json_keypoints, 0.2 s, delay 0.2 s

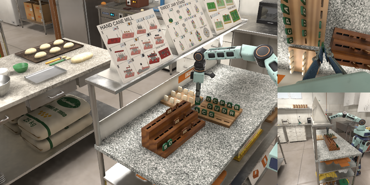R 642 -186 149, 0 -1 -100, -41 91 -1, 8. Base. Camera -120 1228 1046, 58 -66 -48, -76 -65 -4
{"arm": {"points": [641.2, -185.6, 269.3, 647.3, -198.9, 149.4, 635.9, -173.7, 149.2]}, "base": [0.0, 0.0, 0.000]}

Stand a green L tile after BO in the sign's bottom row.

{"arm": {"points": [628.2, -94.1, 293.6, 634.9, -101.7, 173.6, 621.6, -86.8, 173.6]}, "base": [0.0, 0.1, 0.000]}
